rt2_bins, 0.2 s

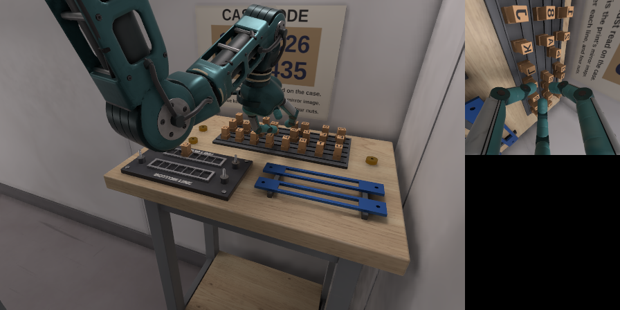R 522 55 87, 66 0 -75, 71 -29 63, 25, tips 0 -21 153, 18 11 153, -18 10 153. Base. Camera 0 -308 354, 61 62 -50, 70 -71 -1

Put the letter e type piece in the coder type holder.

0 146 114 128 153 162 52 212 128 128 128 128 128 128 128 128 128 128 128 128
